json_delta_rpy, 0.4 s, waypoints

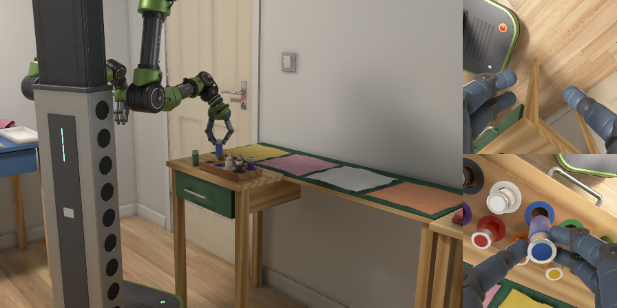R 347 -293 912, 0 0 -100, -23 97 0, 18, tips 0 -18 145, 12 17 146, -12 17 146. L 359 200 953, 0 0 -100, 94 34 0, 45, tips 0 32 146, 12 -30 147, -12 -30 147. Base. Camera -1338 -1252 1337, 86 46 -24, 47 -88 0

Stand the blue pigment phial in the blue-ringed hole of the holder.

{"right": {"position": {"x": -1.1, "y": -1.4, "z": -24.2}, "rotation": {"roll": 0.2, "pitch": 0.2, "yaw": -0.5}, "grip": 0.02, "thumb": {"thumb_x": 0.0, "thumb_y": 11.2, "thumb_z": -4.0}, "index": {"index_x": 0.0, "index_y": -10.7, "index_z": -3.8}, "middle": {"middle_x": 0.0, "middle_y": -9.7, "middle_z": -3.1}}, "left": {"position": {"x": 0.2, "y": 0.0, "z": -0.1}, "thumb": {"thumb_x": 0.0, "thumb_y": 0.4, "thumb_z": 0.3}, "index": {"index_x": 0.0, "index_y": 0.6, "index_z": -0.4}, "middle": {"middle_x": 0.0, "middle_y": 0.6, "middle_z": -0.4}}}
